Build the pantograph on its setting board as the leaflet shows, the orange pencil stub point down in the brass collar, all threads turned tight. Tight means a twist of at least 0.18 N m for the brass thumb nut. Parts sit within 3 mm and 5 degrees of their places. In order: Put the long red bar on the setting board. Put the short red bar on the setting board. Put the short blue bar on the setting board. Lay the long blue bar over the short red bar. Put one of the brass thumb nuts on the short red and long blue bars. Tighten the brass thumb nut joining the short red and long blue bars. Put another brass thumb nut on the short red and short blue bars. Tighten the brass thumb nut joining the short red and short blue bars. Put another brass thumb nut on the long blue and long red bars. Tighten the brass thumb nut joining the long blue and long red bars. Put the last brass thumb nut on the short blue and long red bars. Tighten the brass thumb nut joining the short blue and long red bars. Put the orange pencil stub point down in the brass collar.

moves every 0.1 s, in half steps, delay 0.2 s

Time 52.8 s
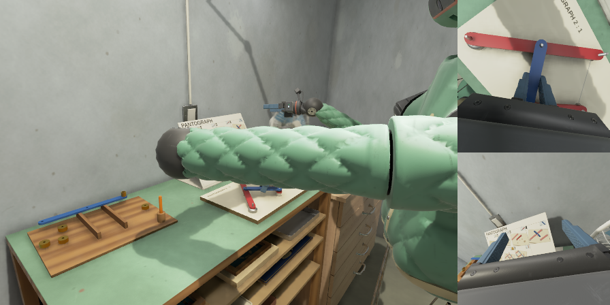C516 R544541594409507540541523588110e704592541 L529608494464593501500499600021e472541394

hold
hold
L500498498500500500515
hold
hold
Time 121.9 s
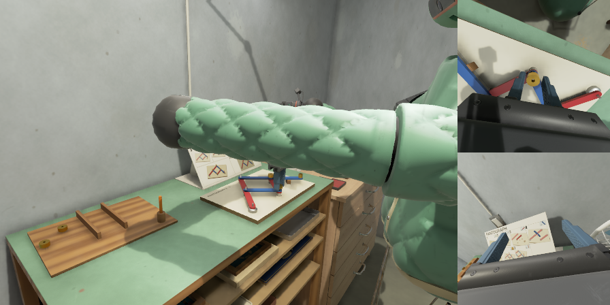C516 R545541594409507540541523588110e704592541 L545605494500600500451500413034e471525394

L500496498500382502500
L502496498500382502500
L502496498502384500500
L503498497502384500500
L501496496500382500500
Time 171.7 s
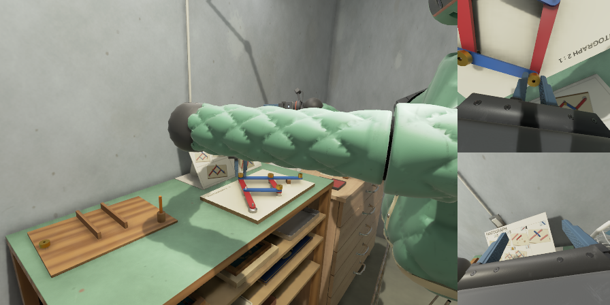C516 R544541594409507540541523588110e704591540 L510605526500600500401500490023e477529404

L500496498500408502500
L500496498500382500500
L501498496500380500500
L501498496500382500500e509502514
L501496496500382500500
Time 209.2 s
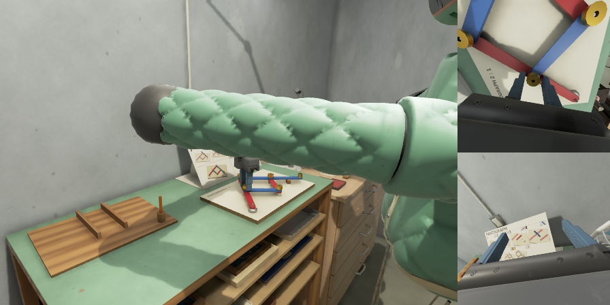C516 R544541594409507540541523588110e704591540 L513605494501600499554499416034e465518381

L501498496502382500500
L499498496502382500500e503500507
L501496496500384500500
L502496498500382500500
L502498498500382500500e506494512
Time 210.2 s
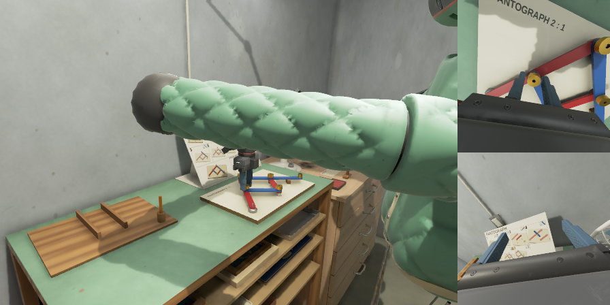C516 R545541594409507540541523588110e704591541 L513605494501600500549500587034e466514382

L502498498500472500500
L502498498500558500500
L501498496500608500500e502512509
L501498496500618500500
L501498496500618500500
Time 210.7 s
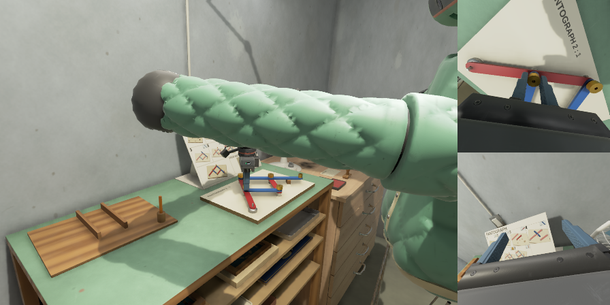C516 R544541594409507540541523588110e704591541 L513605494500600500506500600025e466513382

L501498496500618500500
L501498496500618500500
L501498496500620500500
L501498496500618500500e502514509
L501498496500620500500
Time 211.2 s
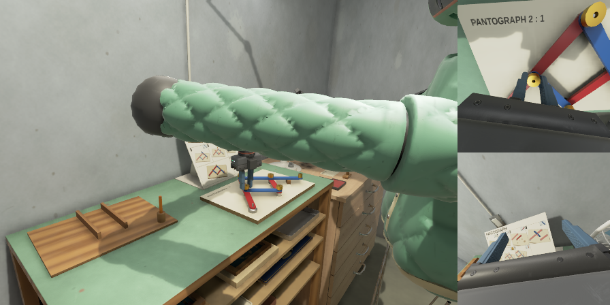C516 R545541594409507540541523588110e704591541 L513605494501600500590499544025e466515381

L501498496500618500500
L501498496500616500500
L501498496500620500500
L499498496500618500500e504510511
L499498496500618500500
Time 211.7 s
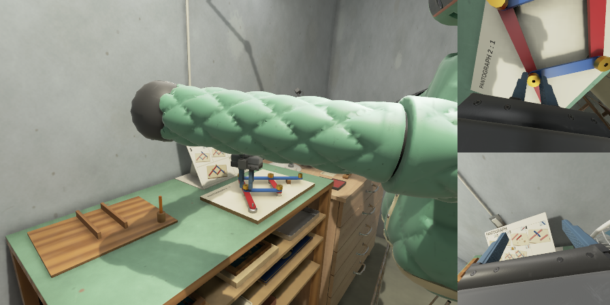C516 R545541594409507540541523588110e704591540 L513605494500600499583500445025e465518381

L499498496500618500500
L499498496500618500500
L499498496500618500500
L498498498500616500500
L498498498500618500500
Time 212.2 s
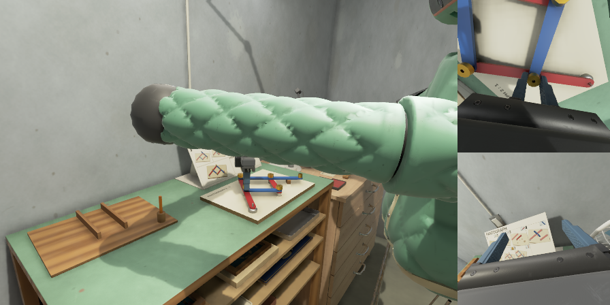C516 R545541594409507540541523588110e704591540 L513605494500600500494500400025e465519381

L498498498500616500500e505506513
L500498498500618500500
L500498498500620500500
L500498498500612500500
L500498498500572500500
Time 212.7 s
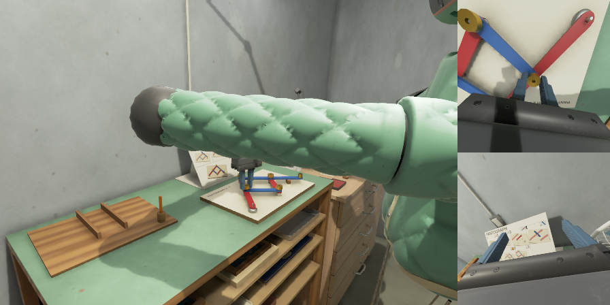C516 R544541594409507540541523588110e704591540 L513605494500600500412500453025e465520381

L500498498500528500500
hold
hold
L500498498500454500510
L500498498500408500509
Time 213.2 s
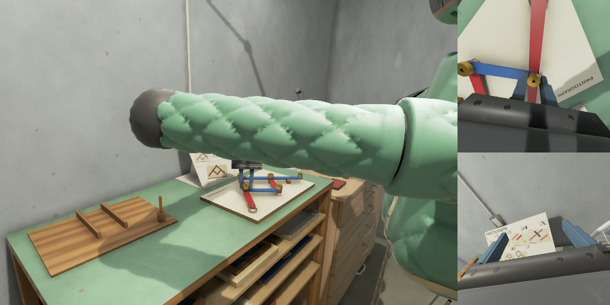C516 R544541594409507540541523588110e704591540 L513605494500600500400500505025e465521380

L500498498500384500500e507500516
L503496497500382500500
L503496497500380500500
L503496497500382500500
L501498496500382500500e504500509
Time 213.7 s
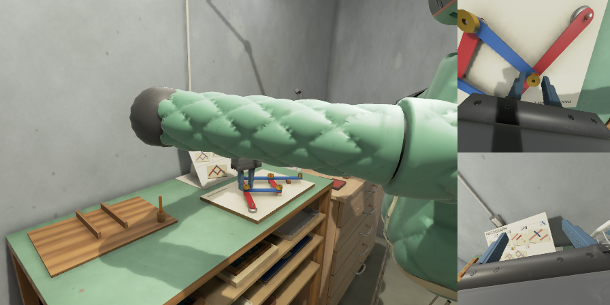C516 R544541594409507540541523588110e704591540 L513606494500600500422499438034e465520381

L500496498500382500500
L500496498500380500500
L502496498500384500500
L501498496502384500500
L501498496502382500500
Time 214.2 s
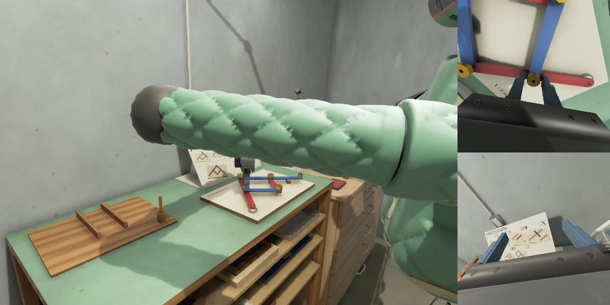C516 R544541594409507540541523588110e704592541 L513605494500600499515499401034e465519381

L501496496500380500500e503496507
L502496498500382500500
L502496498500382500500
L502498498500382500500
L500498498500382500500
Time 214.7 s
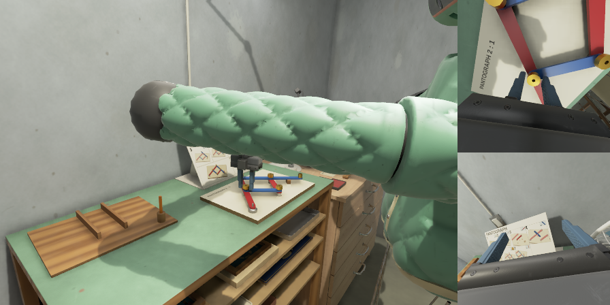C516 R544541594409507540541523588110e704591540 L513605494501600500592499462034e465517381

L500496498500382502500e504494509
L501498496500380502500
L501496496500384500500
L501498496500384500500e506494512
L500496498500382500500
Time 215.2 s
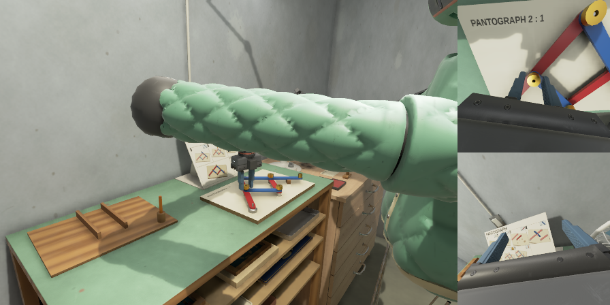C516 R544541594409507540541523588110e704591540 L513605494500600500579500561034e466515382

L502496498500380502500
L501496496500398500466
L501498496500474500500
L501498496500560500500
L501498496500608500500
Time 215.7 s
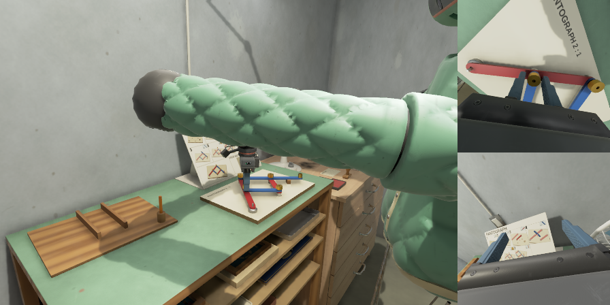C516 R545541594409507540541523588110e704591541 L513605494500600500491500600032e466512382

L501498496500620500500
L501498496500620500500e502514509
L500498498500618500500
L500498498500616500500
L501498496500620500500
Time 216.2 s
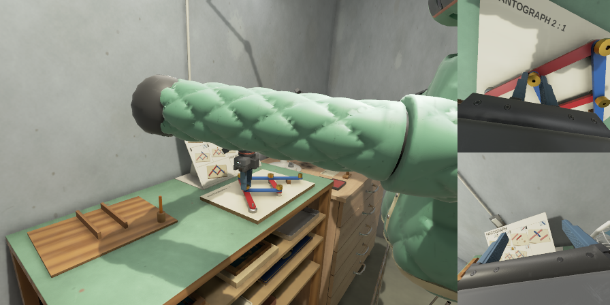C516 R544541594409507540541523588110e704591541 L513605494500600500564500577025e466515382

L501498496500618500500
L501498496500618500500e504512511
L501498496500616500500
L501498496500618500500
L501498496500618500500
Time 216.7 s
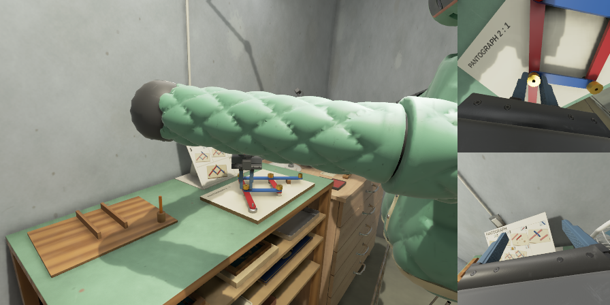C516 R544541594409507540541523588110e704591541 L513605494500600500599500483025e465517381

L501498496500616500500
L501498496500618500500e504510511
L501498496500616500500
L501498496500616500500
L501498496500618500500
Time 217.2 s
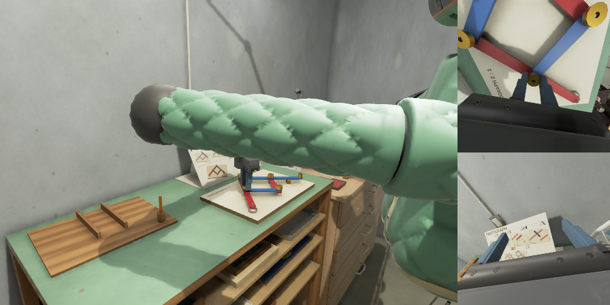C516 R544541594409507540541523588110e704591541 L513605494500600500535500406025e465519381

L501498496500620500500
L501498496500618500500
L501498496500618500500e505508513
L501498496500618500500
L501498496500618500500
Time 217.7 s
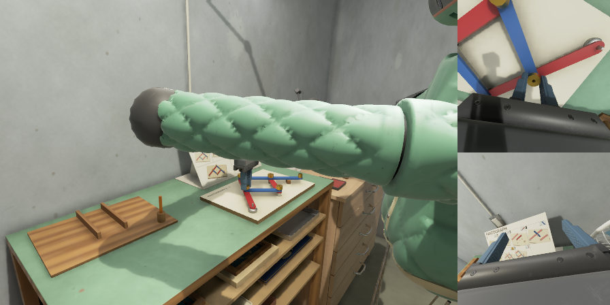C516 R544541594409507540541523588110e704591540 L513606494500600500438500422025e465520380

L501498496500610500500
L501498496500570500500
L501498496500530500500
hold
hold
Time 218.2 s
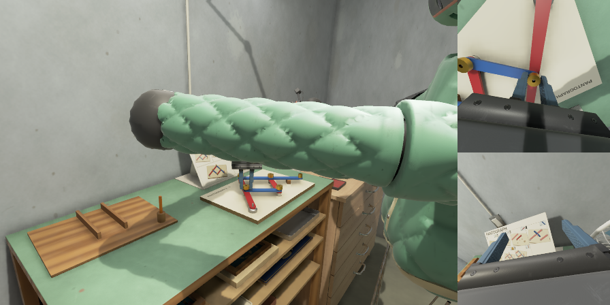C516 R544541594409507540541523588110e704591541 L513606494500600500400500503025e465521380

L501498496500454500510
L501498496500408500500e507498516
L501498496500384500500
L502496498500380500500
L502496498500382500500
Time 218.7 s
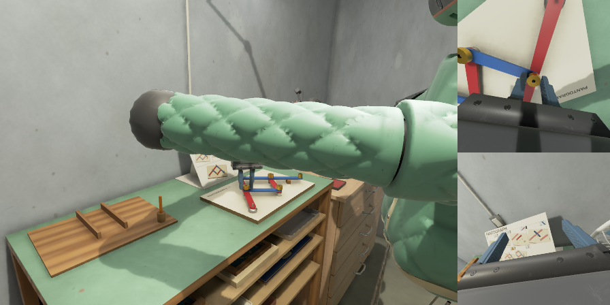C516 R544541594409507540541523588110e704591541 L513606494500600500403500476035e465521380

L502496498500382500500
L500498498500380500500
L500498498500382500500e505500513
L501496496500382500500
L503496497500384500500
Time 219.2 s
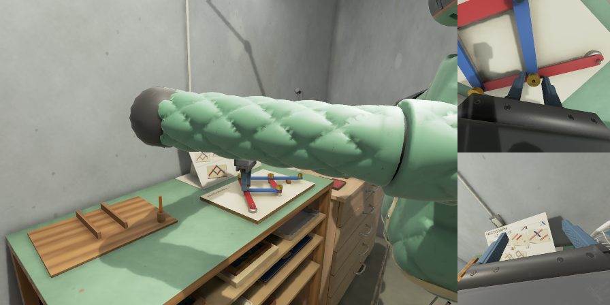C516 R544541594409507540541523588110e704591541 L513606494500600500473500404035e465520381

L503498497500382500500
L500496498500380500500e504498509
L500496498500384500500
L500498498500384500500
L502496498500384502500
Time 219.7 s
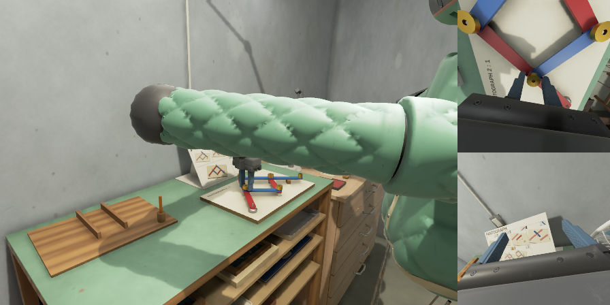C516 R544541594409507540541523588110e704591540 L513606494501600500562499422035e465518381

L500496498500382502500
L500496498502384500500e504496509
L501498496502380500500
L501496496500382500500
L502498498500384500500
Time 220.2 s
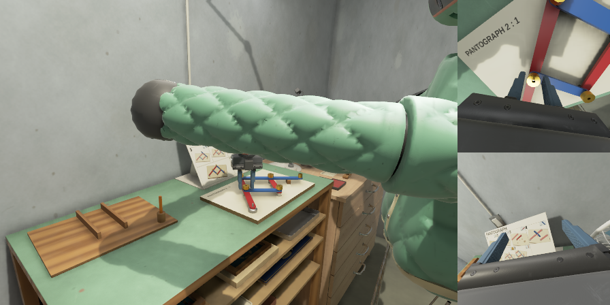C516 R544541594409507540541523588110e704591540 L513606494500600500597500523035e466516381

L500498498500384500500
L502498498500380500500e506494512
L501496496500380500500
L500496498500396500465
L501496496500476500500
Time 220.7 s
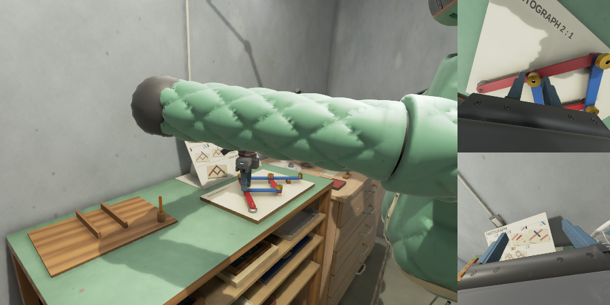C516 R544541594409507540541523588110e704591541 L513606494500600500529500596035e466514382

L501498496500560500500
L501498496500608500500
L500498498500616500500e502512509
L502498498500618500500
L502498498500620500500
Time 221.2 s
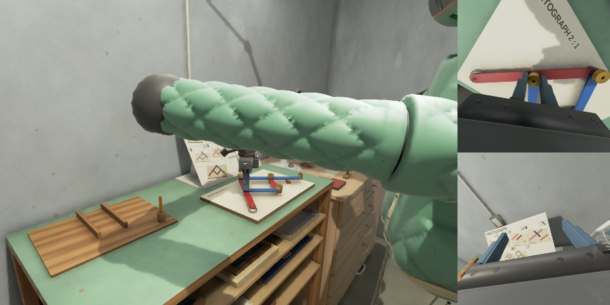C516 R544541594409507540541523588110e704592541 L513606494500600500527500596025e466515382

L501498496500618500500
L501498496500620500500
L501498496500616500500
L502498498500618500500e502514509
L502498498500618500500
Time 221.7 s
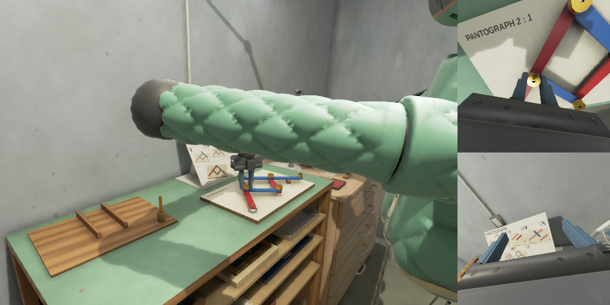C516 R544541594409507540541523588110e704591541 L513606494500600500597500525025e466517381

L501498496500616500500
L501498496500616500500
L501498496500616500500e504512511
L500498498500618500500
L500498498500620500500
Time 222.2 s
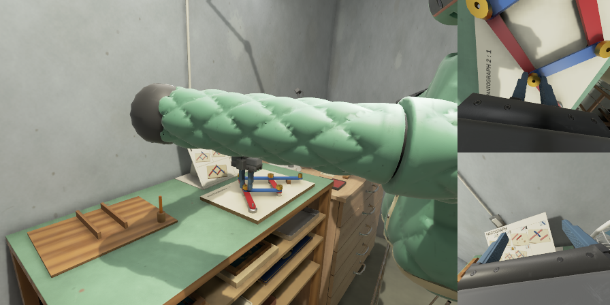C516 R545541594409507540541523588110e704591540 L513606494500600500571500429025e465519381

L500498498500620500500
L501498496500620500500
L500498498500618500500e503506507
L500498498500616500500
L500498498500616500500
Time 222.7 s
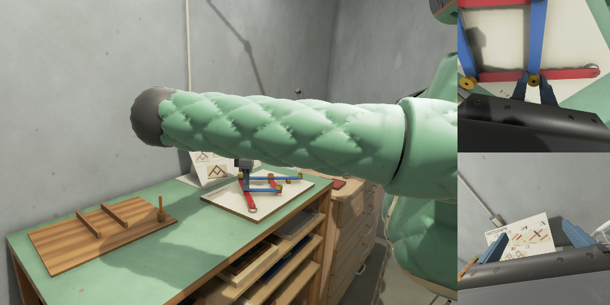C516 R545541594409507540541523588110e704591540 L513606494500600500474500404025e465520381

L500498498500618500500
L500498498500620500500
L500498498500610500500
L503498497500570500500
L503498497500530500500
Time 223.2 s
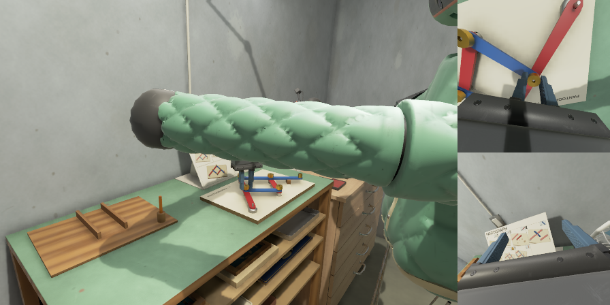C516 R544541594409507540541523588110e704591541 L513606494500600500403500474025e465521381

hold
hold
L500496498500456500510e505500513
L500496498500410500500
L500496498500388500500
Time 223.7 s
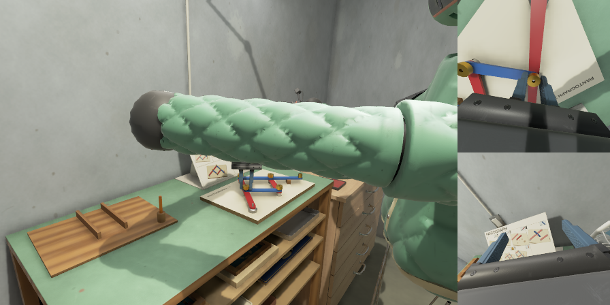C516 R544541594409507540541523588110e704591541 L513606494500600500400500505025e465522381

L503498497500386500500e504502509
L501496496500388500500
L500496498500388500500
L502496498500388500500
L503498497502388500500
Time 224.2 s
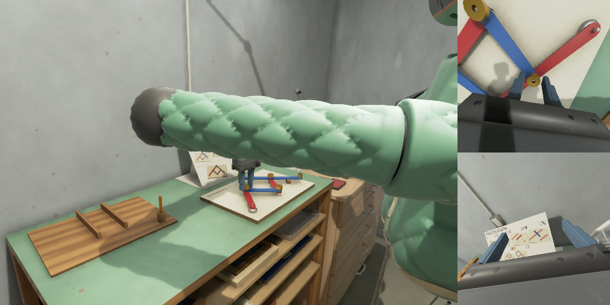C516 R544542594409507540541523588110e704592541 L513606494500600499434499425035e465520381

L503498497502388500500e503500507
L500496498500386500500
L500496498500388500500
L500498498500386500500
L501496496500386500500
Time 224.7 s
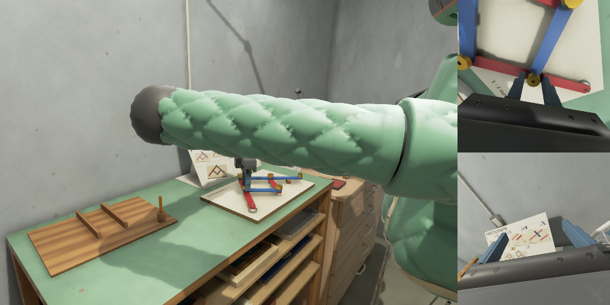C516 R544541594409507540541523588110e704591541 L513606494500600500526500403035e465519381

L501496496500388500500e504496509
L501496496500388500500
L502496498500402502466
L502498498500468502500
L500498498502542500500
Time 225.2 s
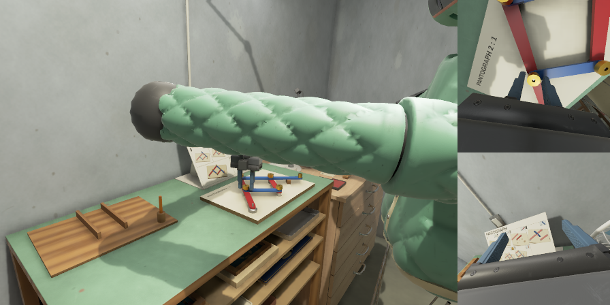C516 R544541594409507540541523588110e704591541 L513606494501600500595499470035e465517381

L501498496502582500500
L501498496500592500500
L500498498500594500500
L500498498500594500500
L500498498500594500500e504510511
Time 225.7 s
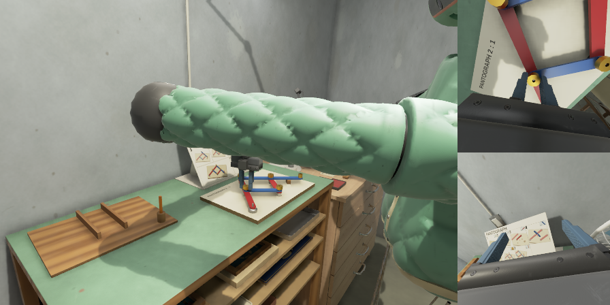C516 R544541594409507540541523588110e704591541 L513606494500600500585500447025e465518381

L500498498500592500500
L500498498500586500500
L501498496500578500500
L503498497500556500500
L503498497500538500500
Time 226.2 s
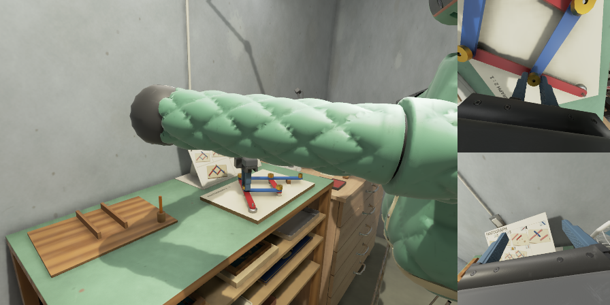C516 R545541594409507540541523588110e704591540 L513606494500600500520500402025e465519381

L503498497500530500500
L503498497500528500500
L501496496500494500500
hold
hold
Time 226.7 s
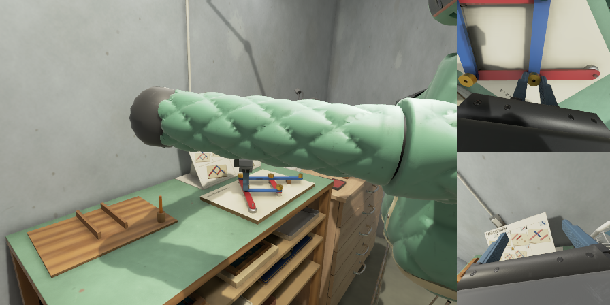C516 R544541594409507540541523588110e704591540 L513606494500600500485500401023e465520381

hold
hold
L500496498500520500500
L500496498500542500500
L501496496500536500500
hold
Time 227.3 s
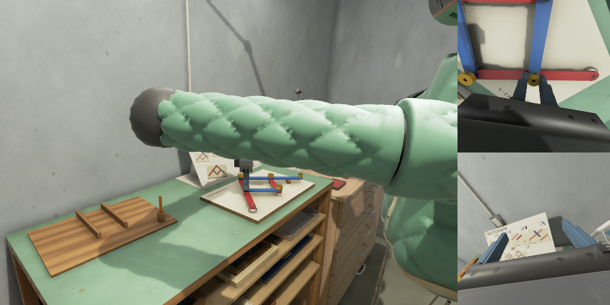C516 R545541594409507540541523588110e704591540 L513606494500600500487500401023e465520381

L501496496500506500500
hold
hold
L501496496500504500517
hold
hold
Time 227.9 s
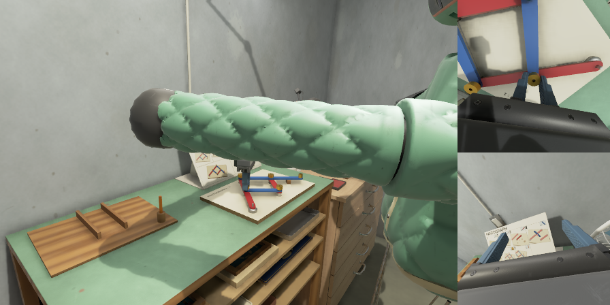C516 R544541594409507540541523588110e704591540 L513606494500600500472500404023e465521381

hold
L502498498
hold
hold
hold
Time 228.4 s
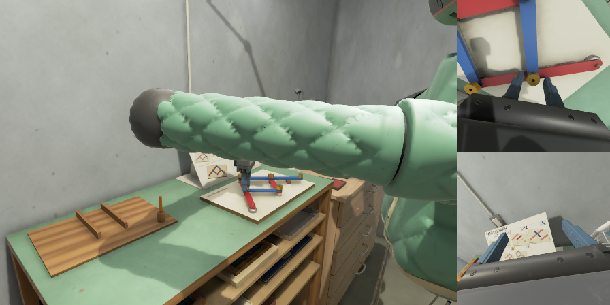C516 R544541594409507540541523588110e704591540 L513606494500600500471500404040e465521380

L501474496
L495448493500496500494
L482426481500478498500
L466422468499456494500
L448430457500430492500e483470441
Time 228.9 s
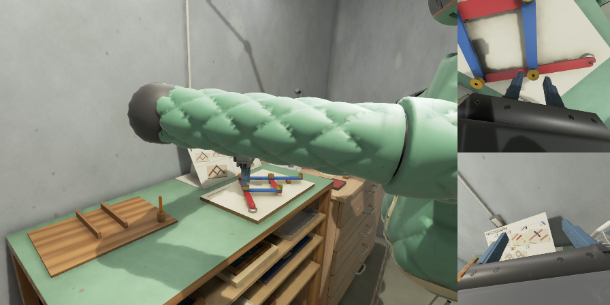C516 R544541594409507540541523588110e704591540 L513599494500600500473500404040e465518380

L442448450501412488500e482480434
L434462446503402488500
L434474446505404487500
L431482445507402489500
L430486447509404490500e487500415
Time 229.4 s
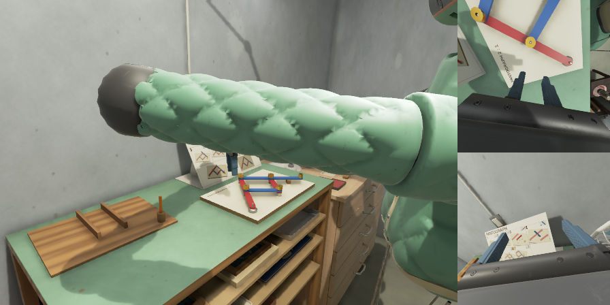C516 R544541594409507540541523588110e704591540 L498586482508600504541501409034e460511362

L428488447510402492500e491496416
L428490447512402494500e494496419
L424490446511400496500e498492421
L422490445513402499500e501488426
L421492443512402501500e503488433
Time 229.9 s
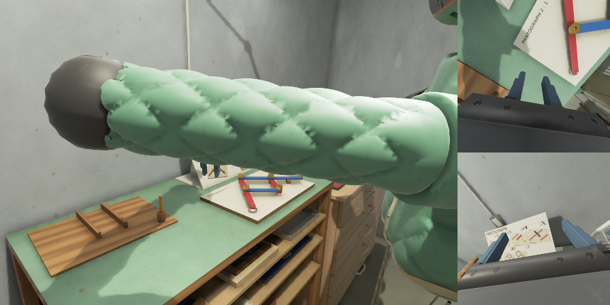C516 R545541594409507540541523588110e705591540 L480583470505598520596500472034e456509337

L423494443514404503500e504492446
L419498442513402505500e505490452
L418502444511406507500e504492466
L416512446507424506500e501504476
L422522453505450505500e500516484
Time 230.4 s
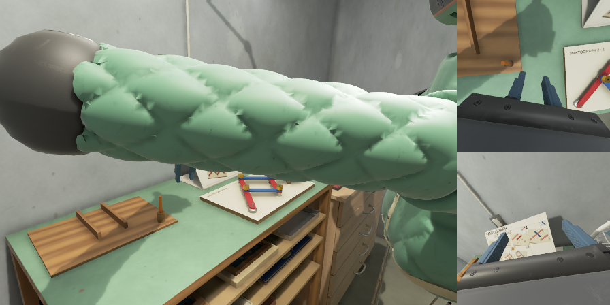C516 R544541594409507540541523588110e705591540 L461582457485595527588500548034e457505319

L443532471502474502500e497522495
L473534492
L491522502
L500510502
L500500498
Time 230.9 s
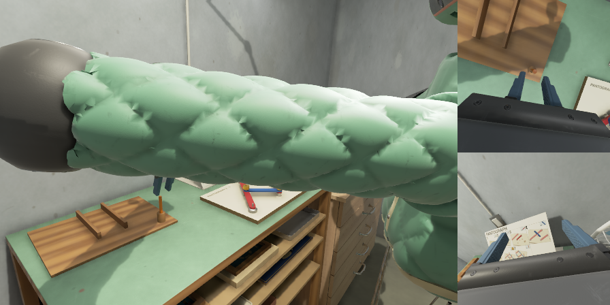C516 R544541594409507540541523588110e705591540 L444590449473594522562500578034e457508313

hold
L501498496
hold
hold
hold
L497516503502500500500
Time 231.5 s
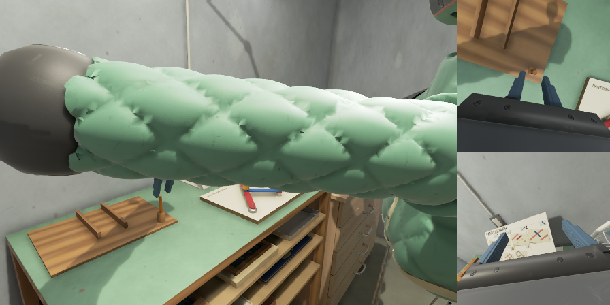C516 R544541594409507540541523588110e705591540 L444591449473594522562500578034e457509314

L492536508502500502500
L488544509
L488536508
L493520503502500500500
hold
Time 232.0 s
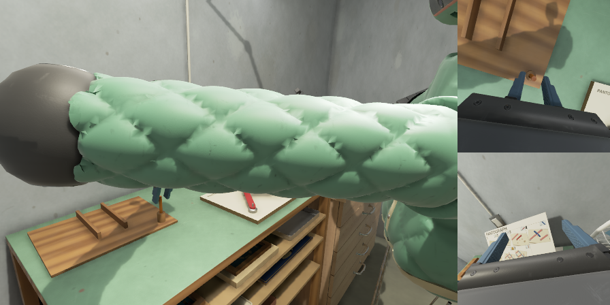C516 R544541594409507540541523588110e705591540 L442598451472593522562500578034e457513316

hold
L503496497500500500466
hold
hold
hold
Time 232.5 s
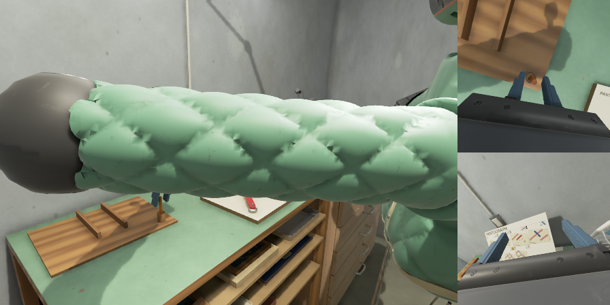C516 R545541594409507540541523588110e705591540 L442599451472593523562500578024e456514317

hold
hold
L500474498e501486506
L502448498e502474509
L513420505e504462511
L530410513e504458517
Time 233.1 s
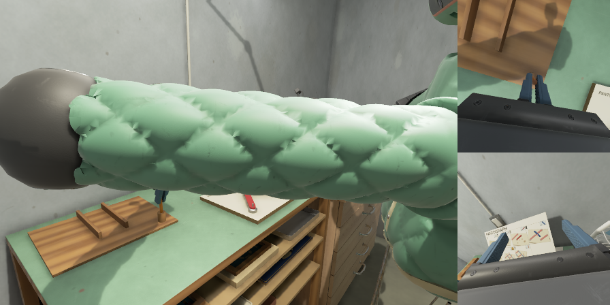C516 R544541594409507540541523588110e705591540 L441597452472593523562500578009e456513317

L555420527500502500500
L576438542500506500500
L591464552500510500500
L594476554500514500500e499486567
L599488553500518500500e500490572
